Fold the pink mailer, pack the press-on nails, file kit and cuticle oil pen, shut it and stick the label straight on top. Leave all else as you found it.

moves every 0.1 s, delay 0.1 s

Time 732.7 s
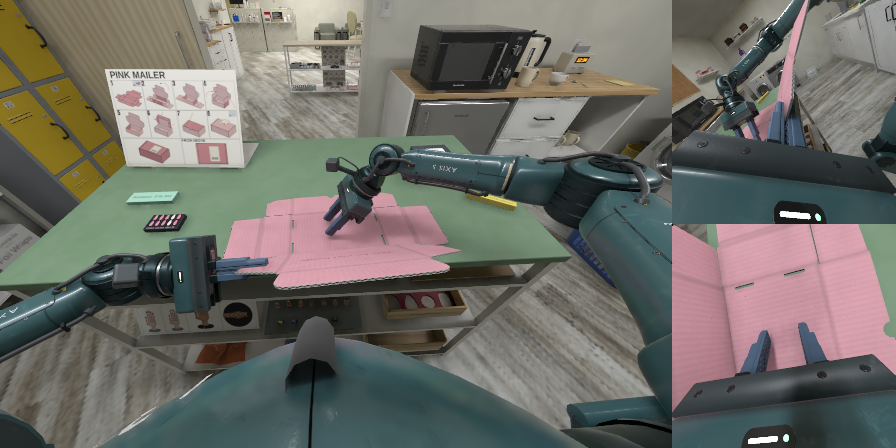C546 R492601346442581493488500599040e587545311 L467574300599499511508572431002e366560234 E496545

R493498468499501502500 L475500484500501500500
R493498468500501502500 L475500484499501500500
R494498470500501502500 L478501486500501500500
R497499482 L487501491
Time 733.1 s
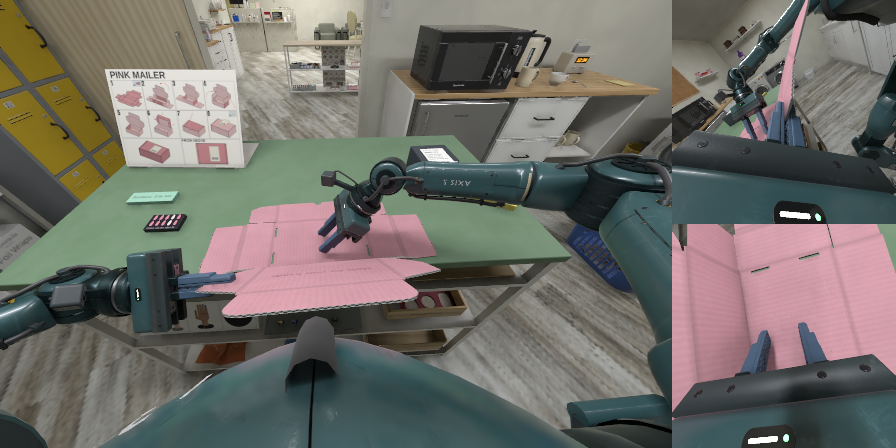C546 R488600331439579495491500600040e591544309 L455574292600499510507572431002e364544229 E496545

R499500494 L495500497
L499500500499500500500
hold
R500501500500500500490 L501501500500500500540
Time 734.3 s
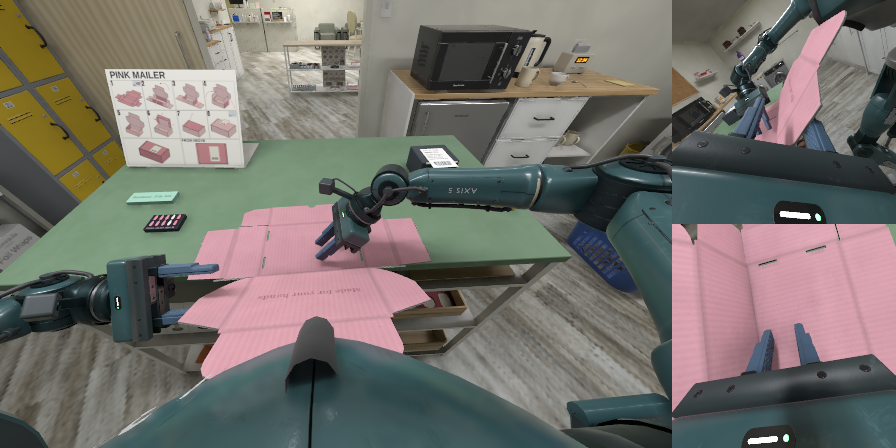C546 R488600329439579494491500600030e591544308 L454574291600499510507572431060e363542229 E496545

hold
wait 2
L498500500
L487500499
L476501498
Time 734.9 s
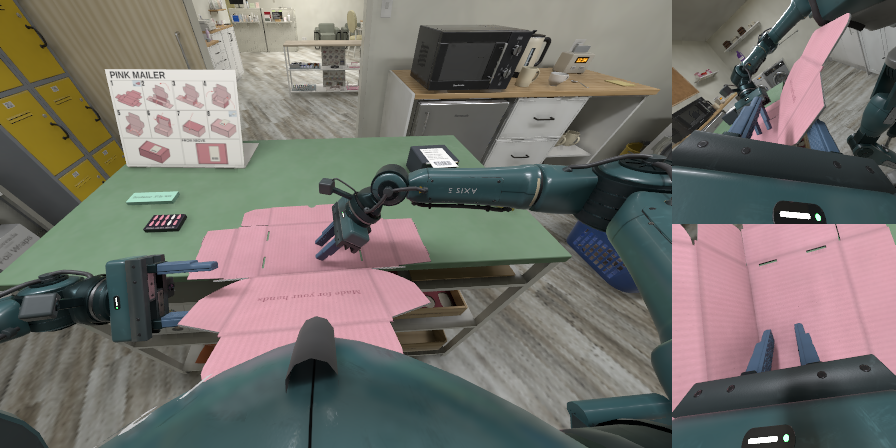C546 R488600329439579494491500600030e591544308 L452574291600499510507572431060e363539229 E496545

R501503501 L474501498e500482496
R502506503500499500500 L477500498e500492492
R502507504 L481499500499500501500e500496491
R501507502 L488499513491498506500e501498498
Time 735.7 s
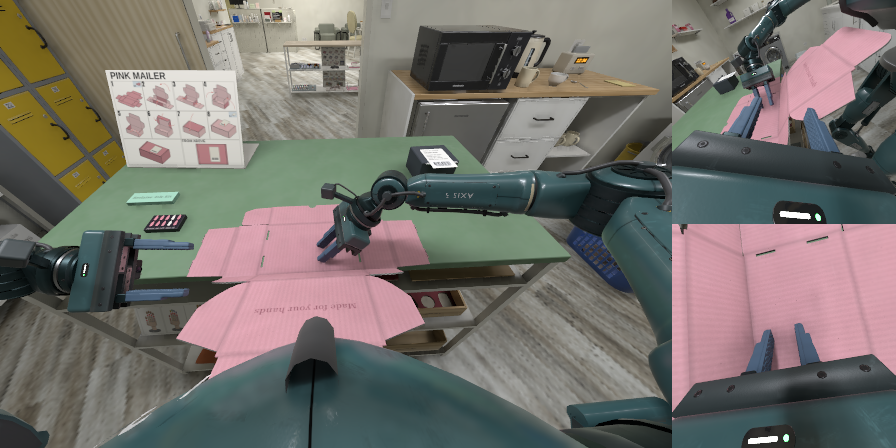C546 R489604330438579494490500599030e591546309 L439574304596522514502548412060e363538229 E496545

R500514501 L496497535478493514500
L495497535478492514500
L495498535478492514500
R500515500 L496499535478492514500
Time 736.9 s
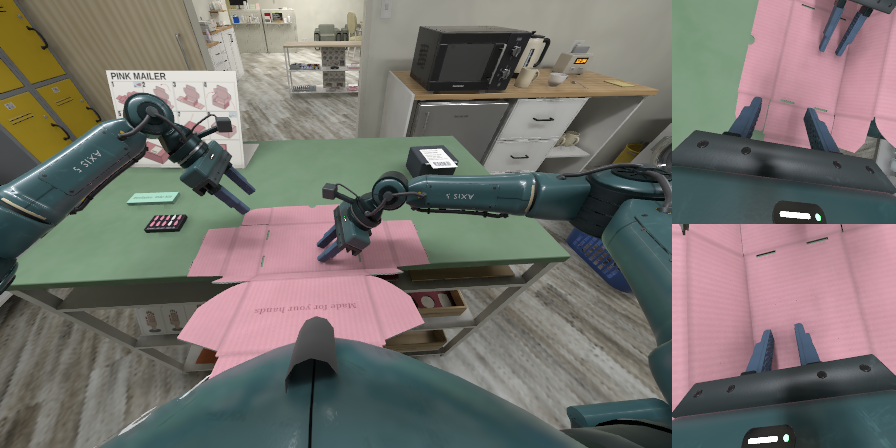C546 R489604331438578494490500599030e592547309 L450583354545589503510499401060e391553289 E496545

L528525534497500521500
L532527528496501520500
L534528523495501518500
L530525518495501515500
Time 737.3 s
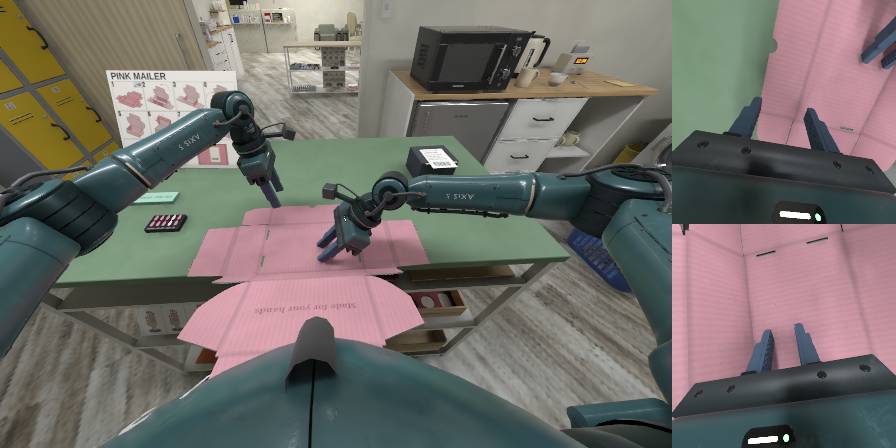C546 R489604331437578494490500599030e592547309 L465594368513599496510494401060e417548304 E496545

L527522515496501512500
L523519513496501510500
L514513508497501507500
L505507503
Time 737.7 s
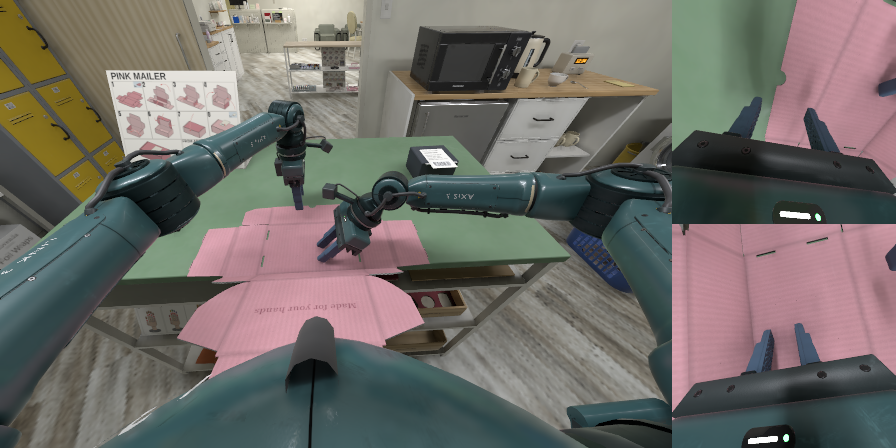C546 R488604331437578494490500599030e591547309 L473599371500600490511491401060e441545309 E496545

hold
hold
hold
hold
L500503502
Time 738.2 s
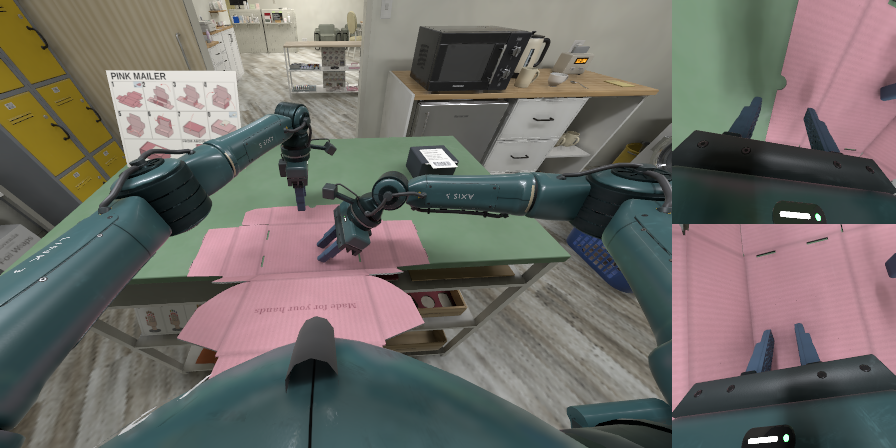C546 R489604331437578494490500599030e592547309 L473600372500600491510491401060e442545309 E496545

L499503503
L499503502
hold
hold
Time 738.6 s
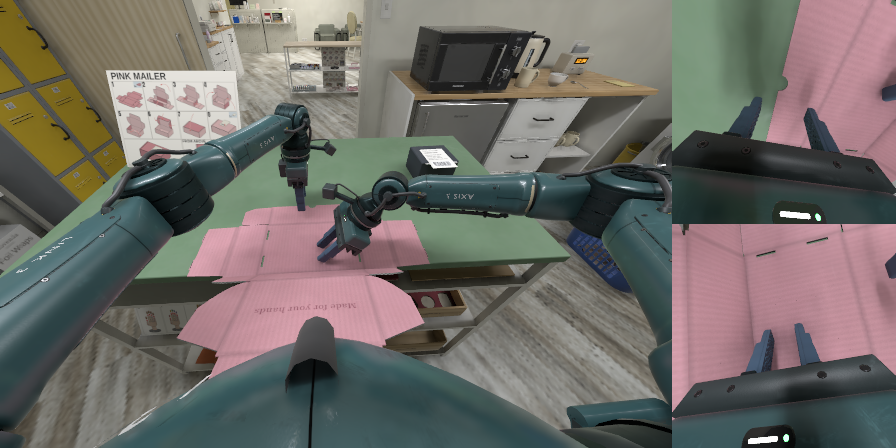C546 R489604331438578494490500599030e592547309 L473600372500600491510491401060e442545309 E496545

hold
R500513501 L501508498500501500500
L503515496500502500500
R500512501 L502516497
L501512500500501500500
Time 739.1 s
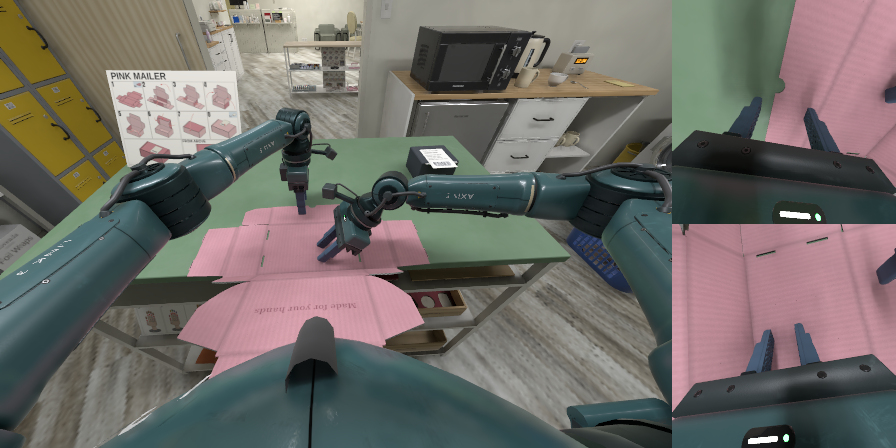C546 R489604331438578494490500599030e592547309 L474604370500600491509491401060e441548308 E496545

L500508501
hold
hold
L500506498
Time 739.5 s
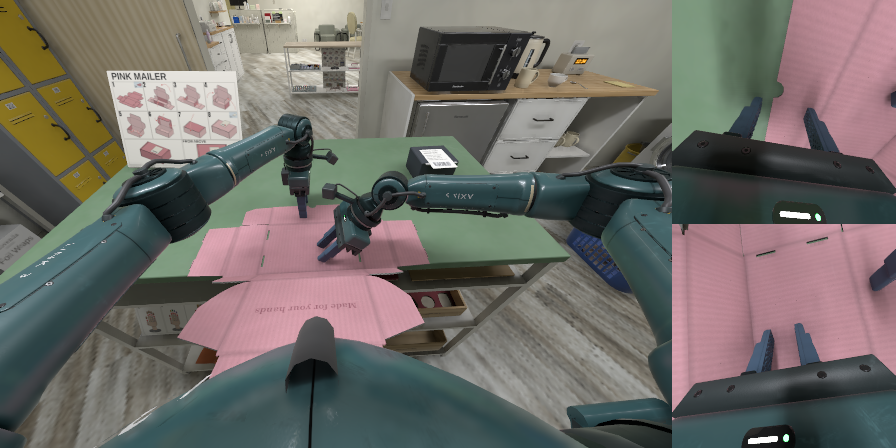C546 R489604331438578494490500599030e591547309 L474605371500600492508492401059e440549308 E496545

L500505495
L501505492
L501504489
L501504489
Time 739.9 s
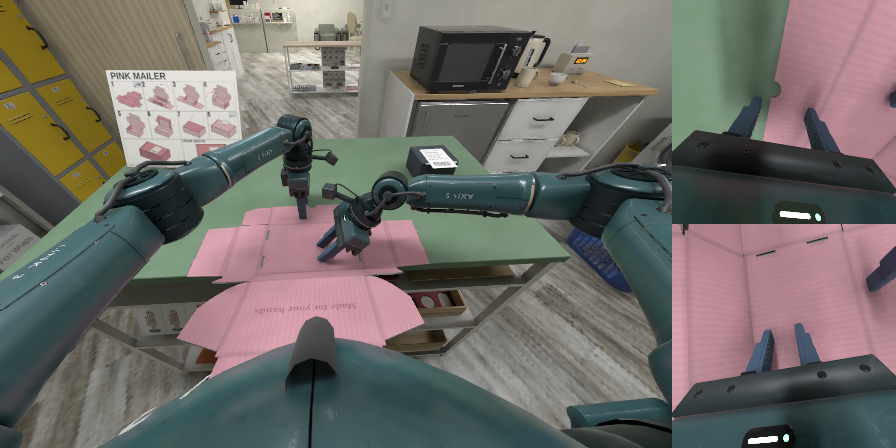C546 R489604331438578494490500599030e591547309 L474605368500600493508493401061e435550308 E496545

L500504491
L500504494
L500503495
L500500495
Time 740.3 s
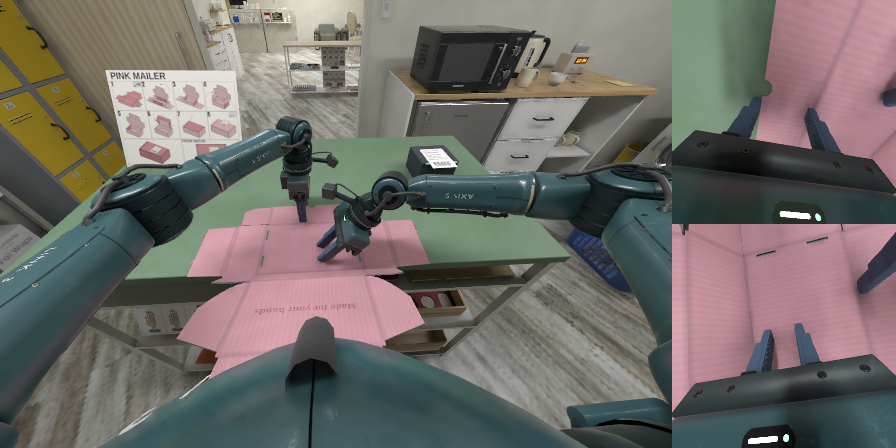C546 R489604330438578494490500599030e591547308 L474605367500600493508494401062e433550307 E496545

L500497495
R500512501 L501494495
L501493495
L501491494
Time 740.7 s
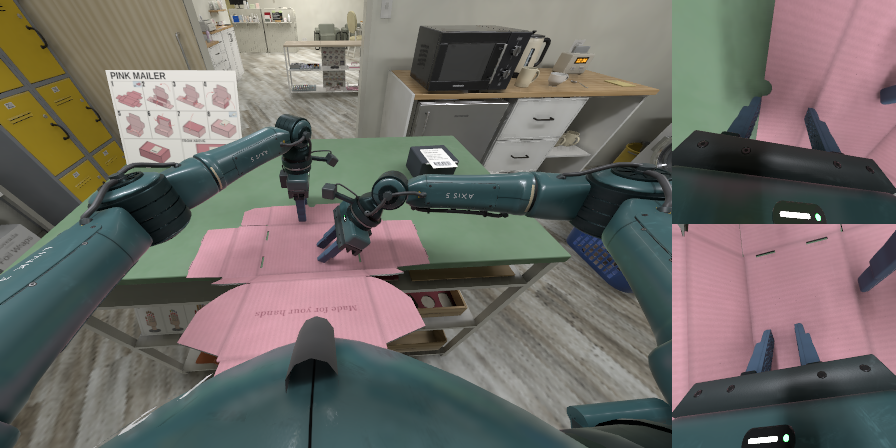C546 R489604330438578493489500599030e592547308 L474603366500600493508493401062e432549307 E496545

L502489493
L502487491
L502486489
L503486485
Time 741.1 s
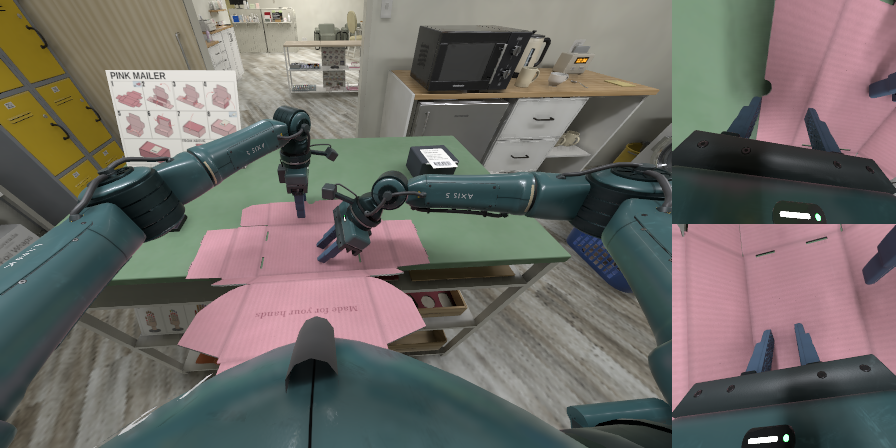C546 R489604330438578493489500599030e591547308 L474597364500600493509493401062e430547307 E496545

L503487482497501497500
L503490477498500488500
L504492472498500478500
L504497468497500473500
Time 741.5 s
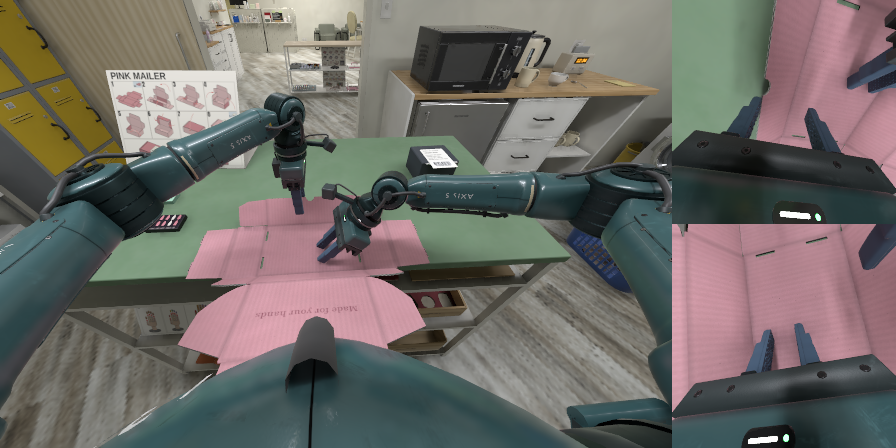C546 R489604330438578493489500599030e591547308 L474591359511599496509495400062e416549304 E496545

L504503467497499472500
L504511466496499473500
L504518467495500475500
L504525470495500480500
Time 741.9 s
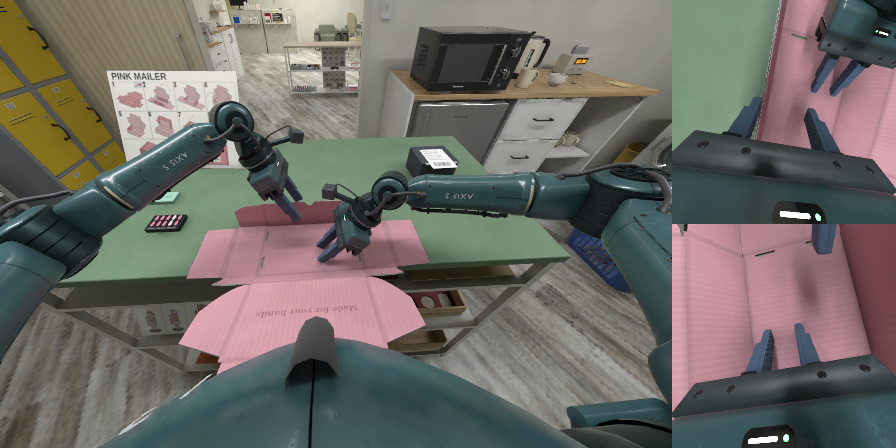C546 R489604331438578494489499599030e592547309 L475586347551586501508496400060e397561291 E496545

L504529475495500484500
L504527487494500491500
hold
hold
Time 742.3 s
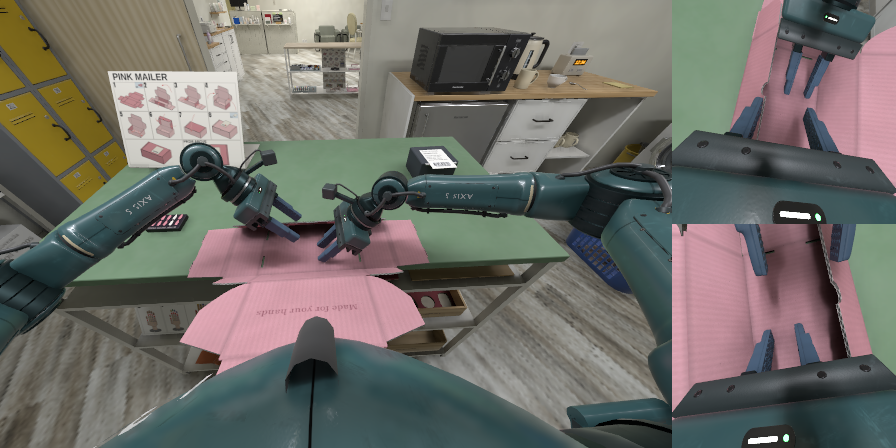C546 R489604331438578494489500599030e592547309 L476593338567574500508493401060e391568283 E496545

hold
L497499518502500504500
R500513501 L492496537506500507500
L483498541505501505500
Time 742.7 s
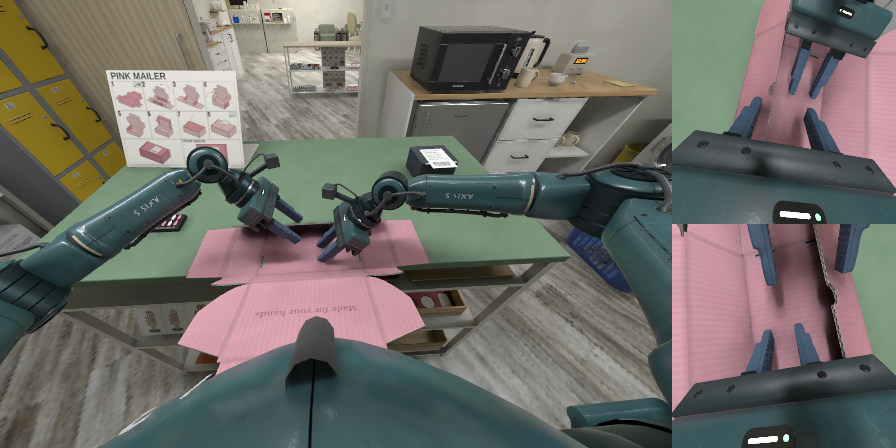C546 R489604330438578494489500599030e591547309 L475592344564577502508496400060e395566287 E496545

L474503534502501500500
L467506527501500495500
L464508520501499492500
R500513501 L461507511501499488500
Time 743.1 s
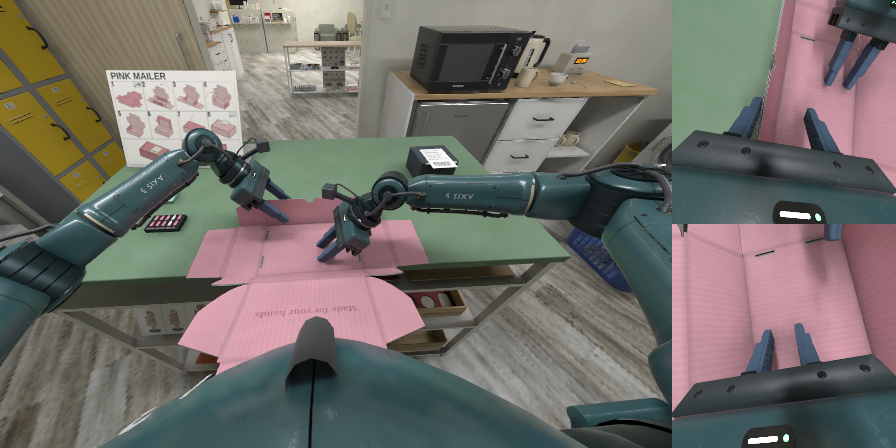C546 R489604330438578494490500599030e591547309 L463593357566575504507499400060e395565287 E496545

L459506504501500485500
L458507501501500484500
L462506497501500484500
L481504479501500490500
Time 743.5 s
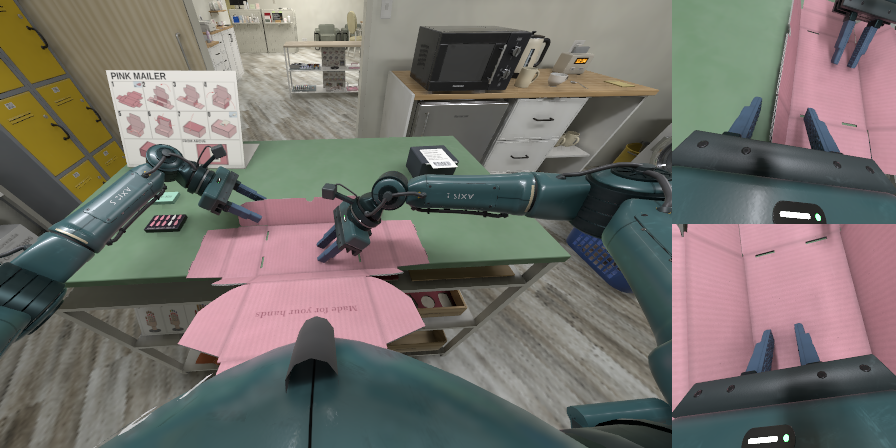C546 R489604330438578494490500599030e592547309 L445596358581558506507500400060e389570280 E496545

L503502461500500497500
L518501460
L526502471
L536502488
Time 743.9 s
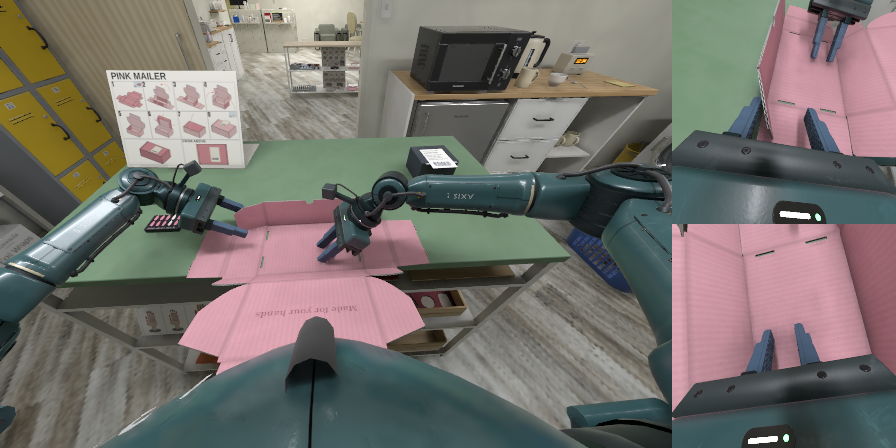C546 R489604330438578494490500599030e592547309 L447596343584554507508500400060e381572267 E496545

L542501503
L543500518
L538501527
L522501520
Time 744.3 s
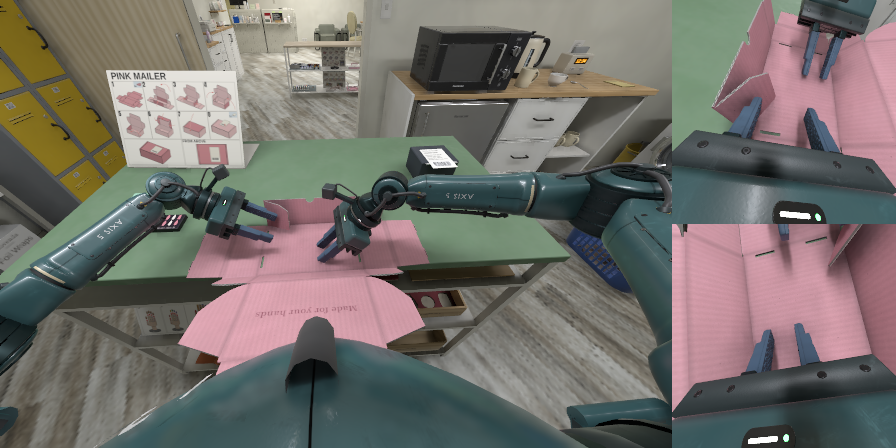C546 R489604330438578494489500599030e591547309 L464596346584554506507500400060e390575277 E496545

L504501506
L484502490
L468502478
L460502477
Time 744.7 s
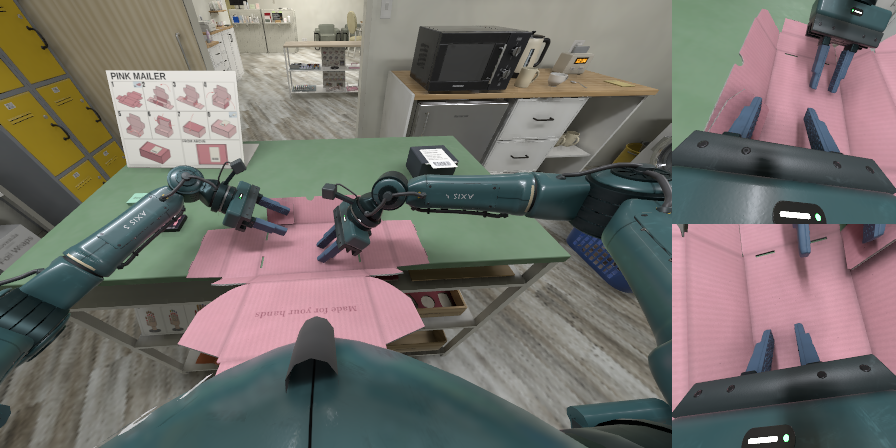C546 R489604330438578494490500599030e591547308 L463596346584554506507500400060e386575272 E496545

R500513501 L459501482
L459501484
L460501485
L460502485
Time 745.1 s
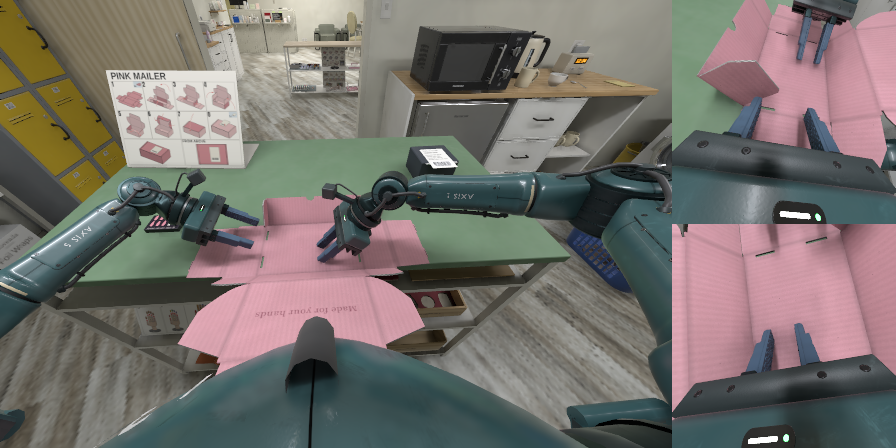C546 R489604330438578494490500599030e592547309 L445596337584554506508500400060e377571260 E496545

L462502483
L478501470
L496501456
L504501450
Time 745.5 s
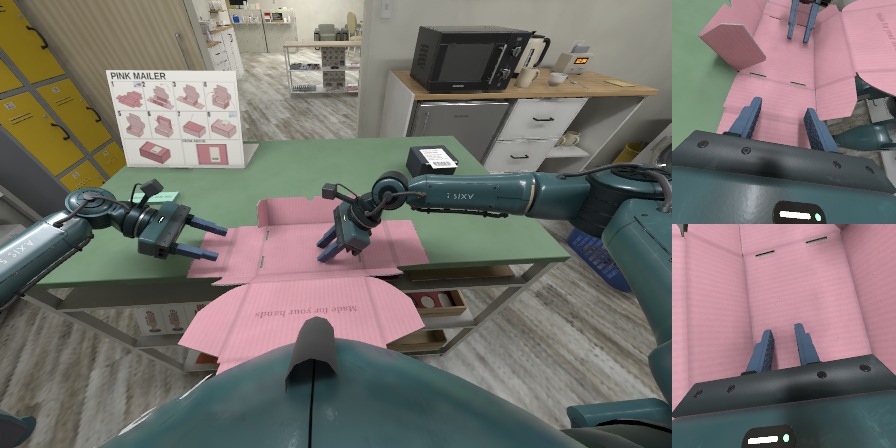C546 R489604330438578494490500599030e592547308 L433596325584554507508500400060e369564246 E496545

L508501453
L522501472
L534501496
L526501516
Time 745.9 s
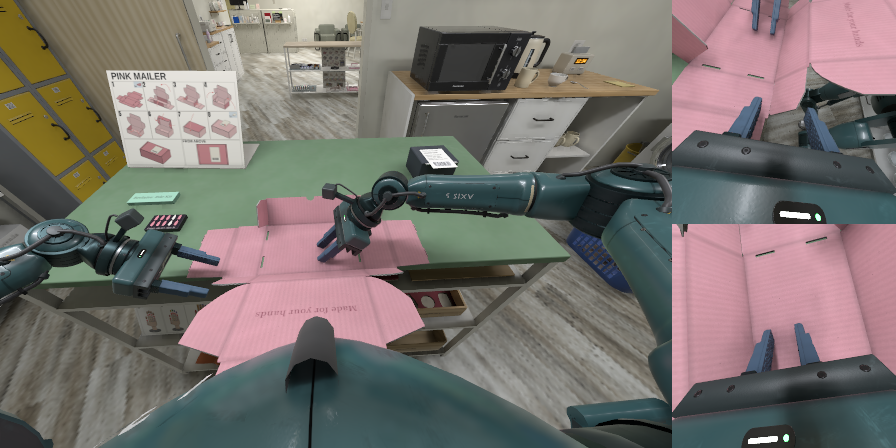C546 R489604330438578494490500599030e591547309 L443596310584554506508500400060e366559238 E496545

L510501528
L502501533
L503501535
L511502533
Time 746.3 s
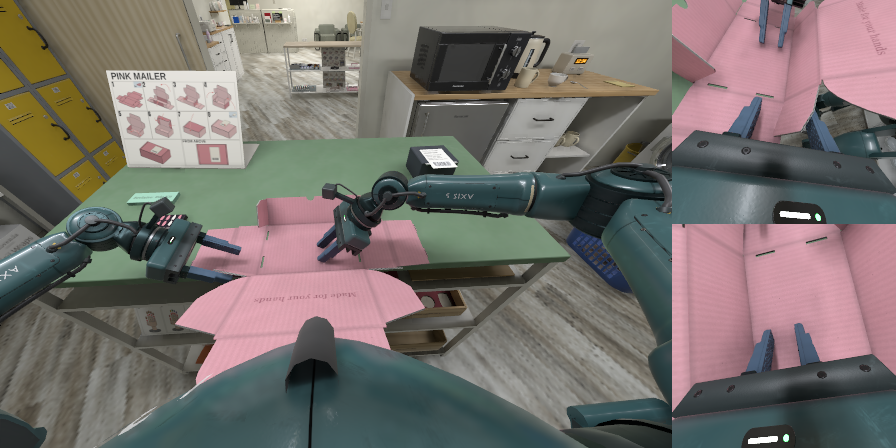C546 R489604331438578494490500599030e592547309 L446596322584554506507500400060e372568250 E496545

L521501530e516512530
L533501518
L540501504
L543501486
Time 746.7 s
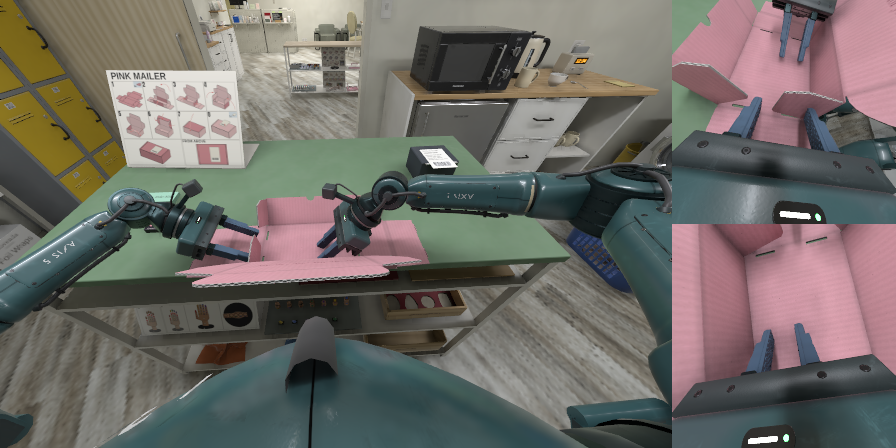C546 R489604330438578494490500599030e592547309 L456596330584554505507499400060e378573260 E496545

L540501475
L524501481
hold
hold
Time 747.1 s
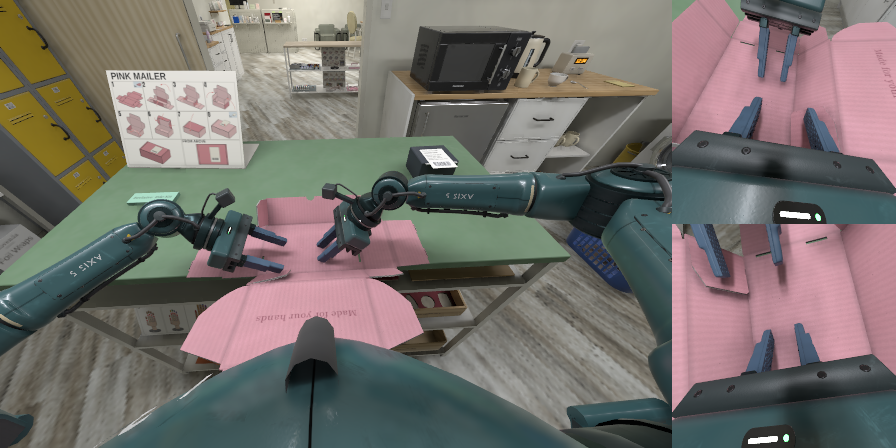C546 R489604331438578494490500599030e591547309 L470596323584554507508500400059e379574260 E496545

L501502499
hold
hold
L479500507
L458498513499500502500
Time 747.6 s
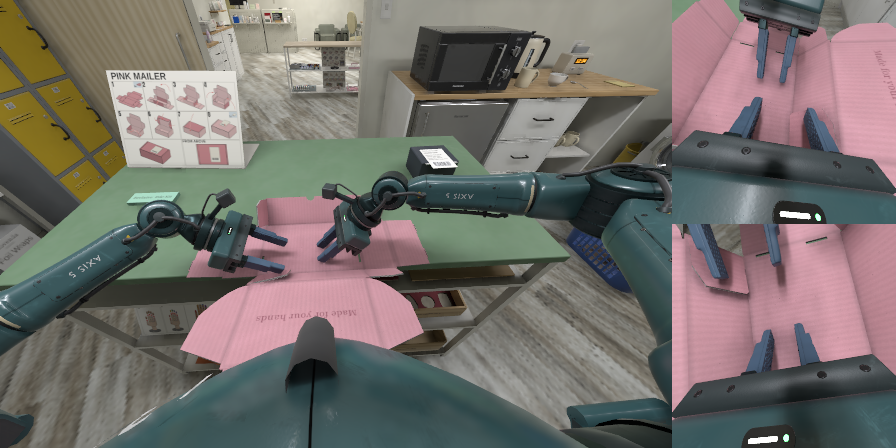C546 R489604331438578494490500599030e591547309 L469596323584554506507500400060e378574259 E496545

L448494513499500507500
L450490509498499510500
L460489508493493510500
L473493507487486508500
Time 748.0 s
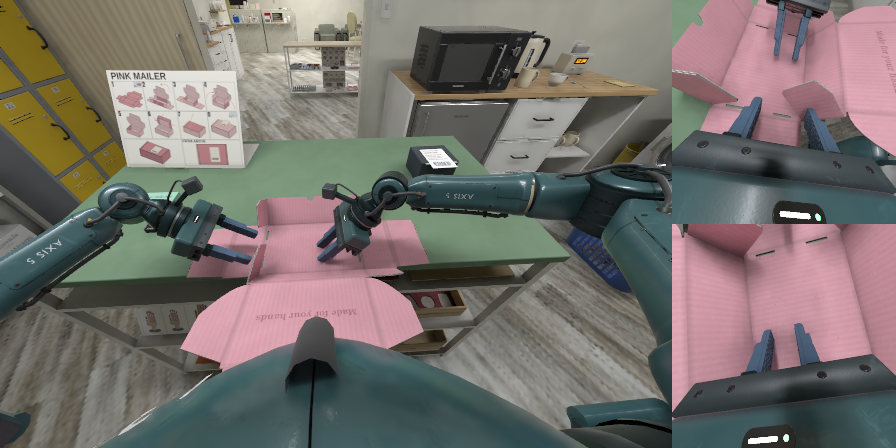C546 R489604331438578494490500599030e592547309 L448592327578563507510498401060e373565256 E496545

L482496506483480507500
L487496505482477506500
L489496505481476506500
L490497505481476505500
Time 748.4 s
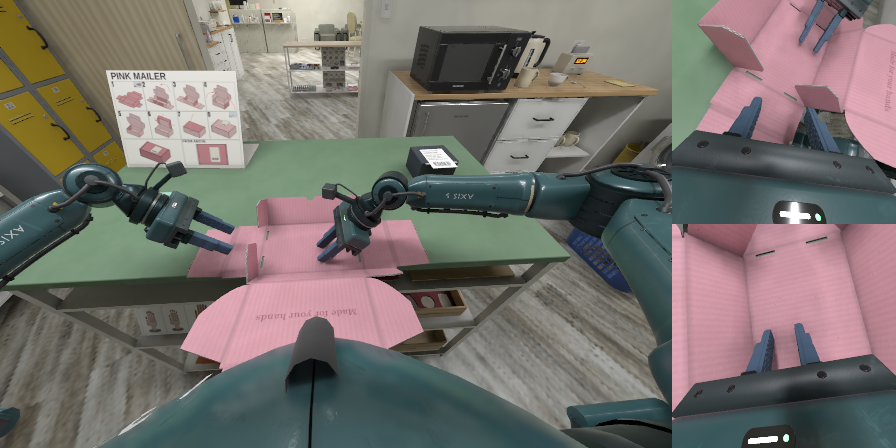C546 R489604331438578494490500599030e591547309 L440589329568572512540476412060e371560256 E496545

L489497504481476505500
L488497504481476506500
L489497504480475506500
L489496504480475505500
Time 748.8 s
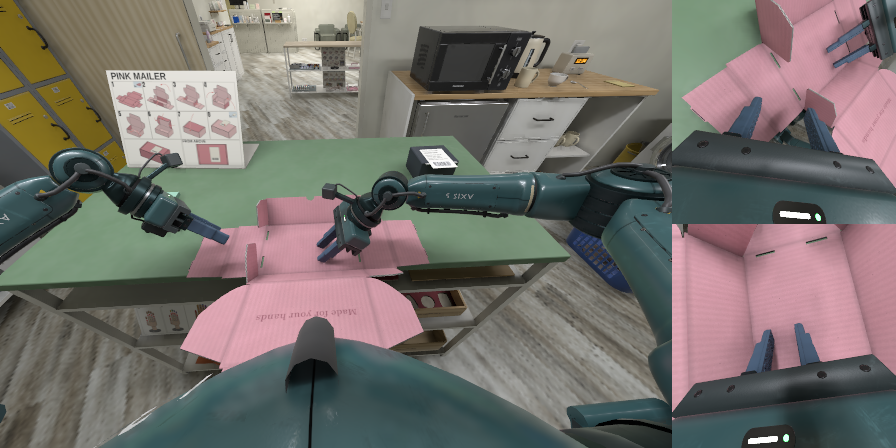C546 R489604331438578494490500599030e591547309 L435587330557581513571459442060e370557258 E496545

L489496503481476505500
L489496503481476505500
L489497503481476506500
L489499504482477508500
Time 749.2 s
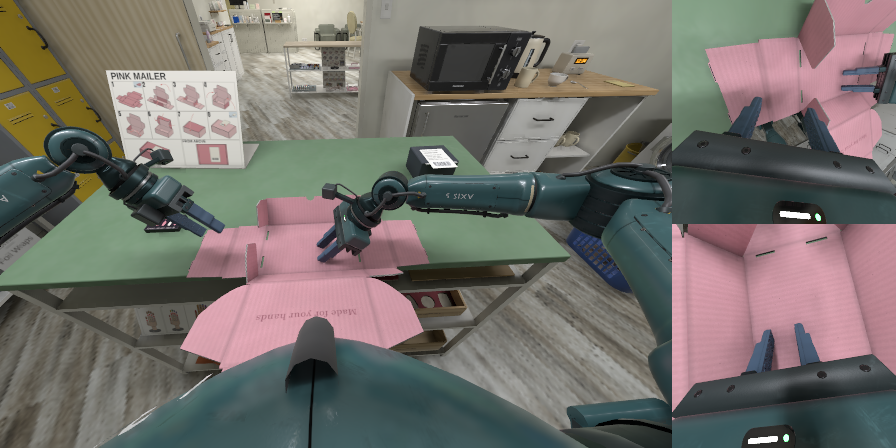C546 R489604331438578494490500599030e591547309 L431585331547588507588454485060e372555263 E496545

L487511506489485518500
L484524508495495528500
L484536506498499524500
L485541504499500514500
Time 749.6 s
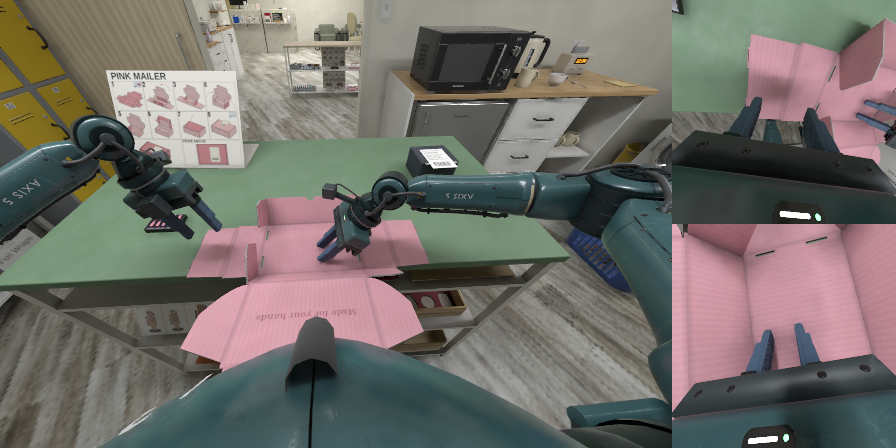C546 R489604330438578494490500599030e591547309 L424594333515599501599485508060e376554271 E496545

L490529502500501507500
L496511501
L499502501500500500500
hold
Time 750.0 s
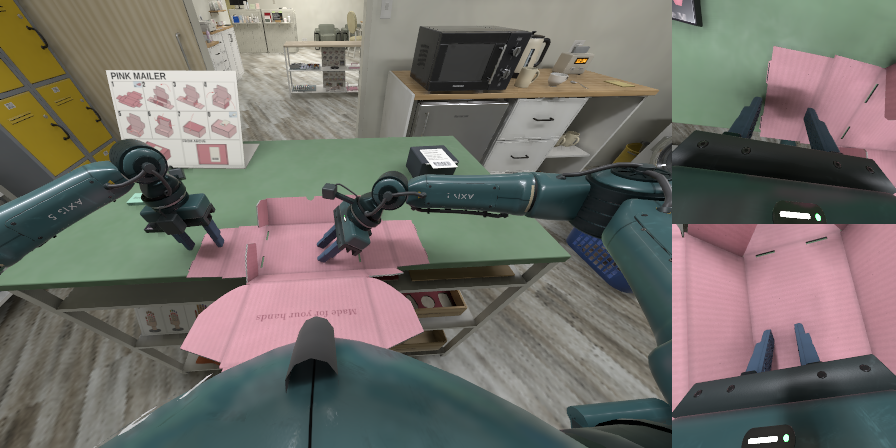C546 R489604331438578494490500599030e591547309 L421601333509600501599491508060e376556270 E496545

L499502501
L495510500
L491517499500499500500
L493518499
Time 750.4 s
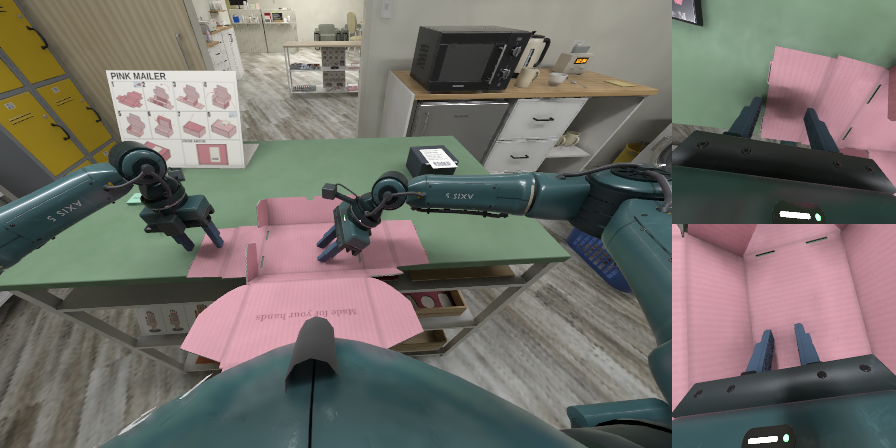C546 R489604330438578494490500599030e591547309 L419605333509600501599491508060e375557269 E496545

L498514500
L499513501
hold
hold
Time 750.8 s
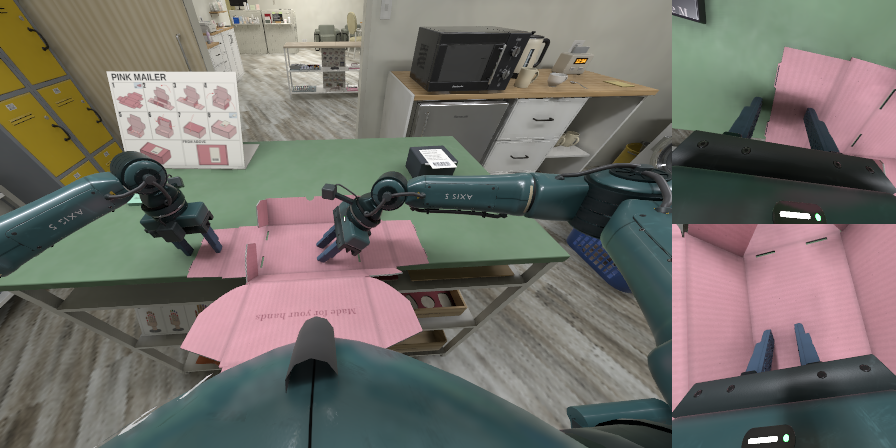C546 R488604331437578494490499599030e591547309 L418606333508600501599492509059e375557269 E496545

L502511501
L506509501
L509508501
L512506501
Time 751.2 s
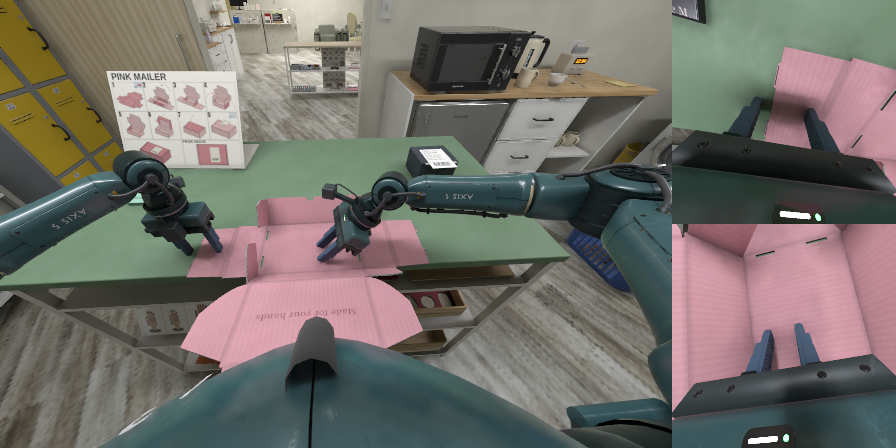C546 R489604331438578494490500599030e591547309 L419606333506600501599494509061e376558270 E496545

L514505501
L514504502
L511503502
hold
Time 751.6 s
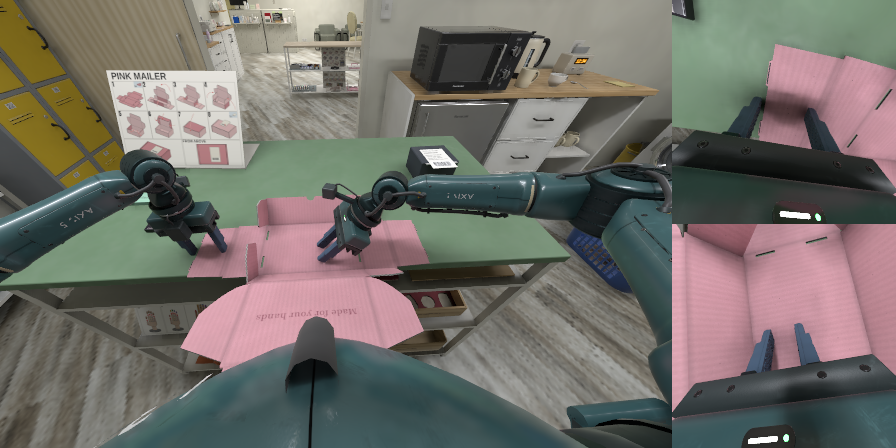C546 R489604331438578494490500599030e592547309 L422605333507600501599493509061e377558271 E496545

L505500501
L506497501
L506494501
L506492501
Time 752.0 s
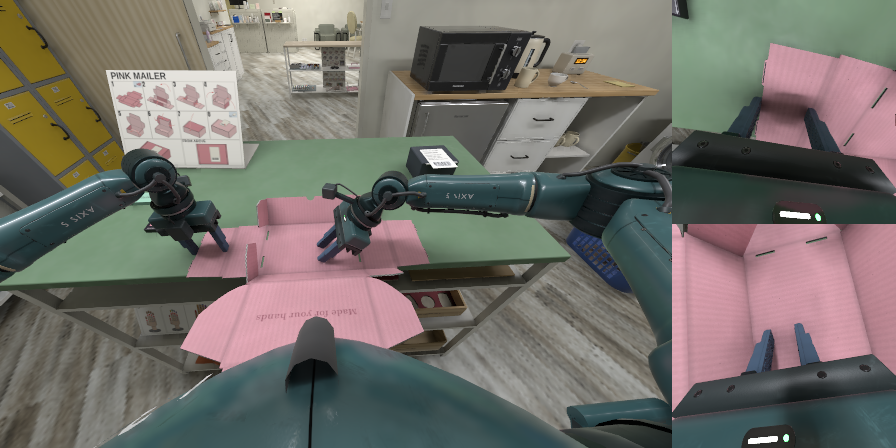C546 R489604330438578494490500599030e592547309 L423604333507600501599493509061e377558271 E496545

L507491501
L509489501
L512487501
L514486501
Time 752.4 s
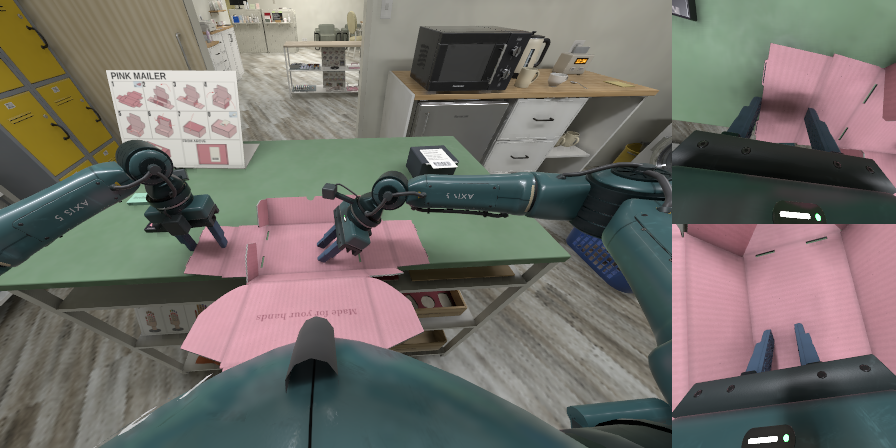C546 R489604331438578494490500599030e592547309 L424599333507600501599493509062e378556272 E496545

L516487502
L519488502
L521490502e506496510
L521493502
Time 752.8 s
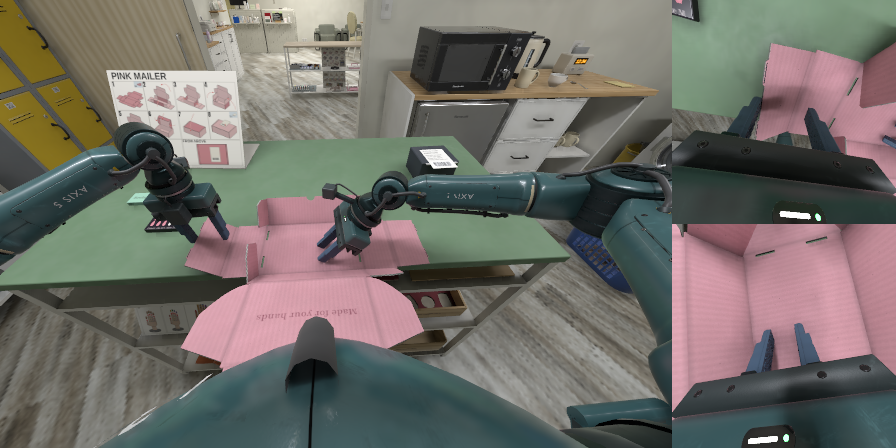C546 R489604331438578494490500599030e592547309 L429592334507600501599493509062e380554276 E496545

L521496502
L519497502500501495500
L505495501500501484500
L487493499501501472500
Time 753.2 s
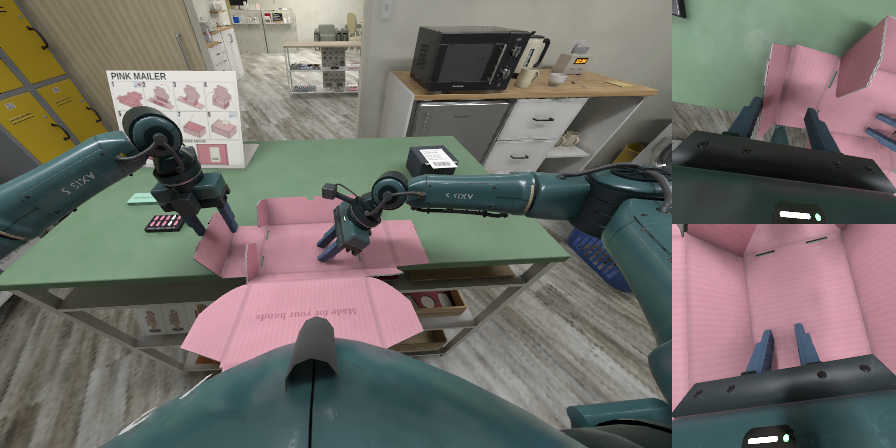C546 R489604331438578494490500599030e591547309 L434588334511599501599489509061e380553277 E496545

L474496499502500467500
L471500499502500469500
L476507500502500476500
L481513500502500483500
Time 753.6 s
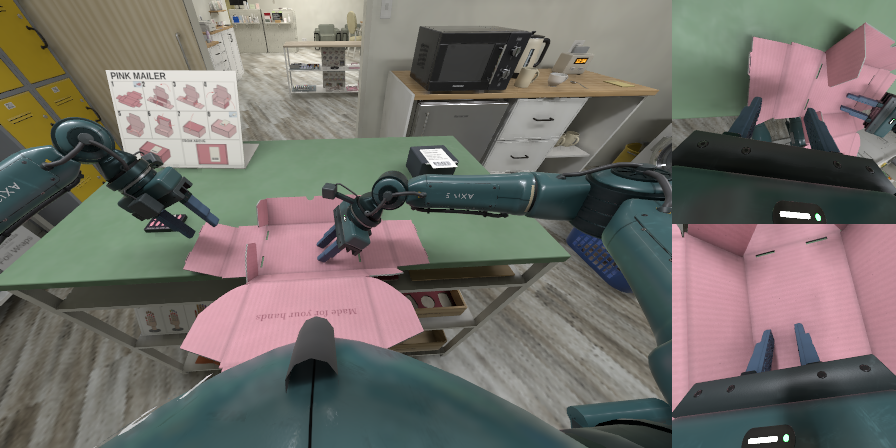C546 R489604330438578494490500599030e592547309 L423587333553585504585447507060e371556260 E496545

L484516500501500486500
L486515501500500487500
L498514502500500492500
L511512502500500497500
